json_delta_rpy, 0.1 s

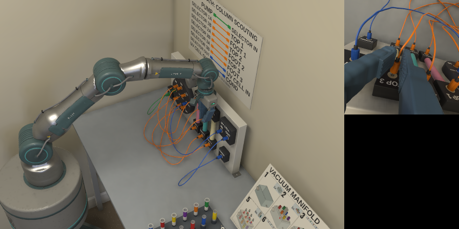R 673 -249 247, 0 0 -100, 16 99 0, 11. Base. Camera -201 -1169 1451, 44 58 -69, 79 -61 0

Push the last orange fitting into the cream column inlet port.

{"arm": {"position": {"x": 1.4, "y": -0.2, "z": 0.0}, "grip": 0.06}}
